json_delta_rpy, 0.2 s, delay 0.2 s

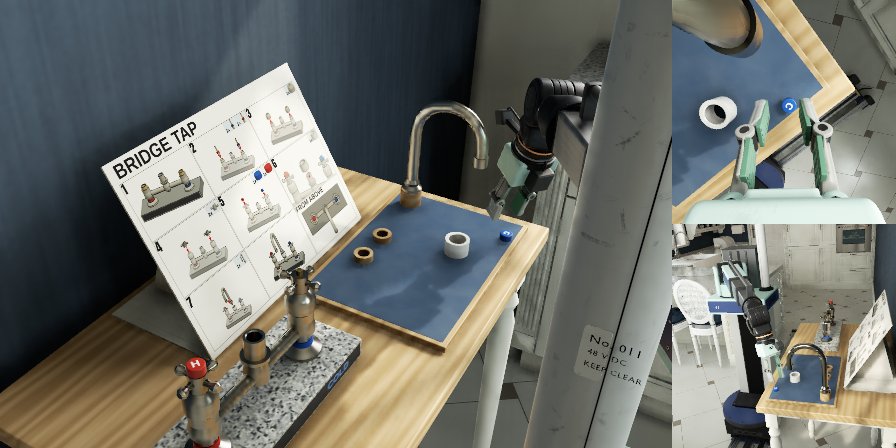R 675 423 75, 20 25 -95, 78 -63 -1, 33. Camera -357 144 724, 72 42 -55, 51 -86 0

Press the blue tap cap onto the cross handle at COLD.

{}
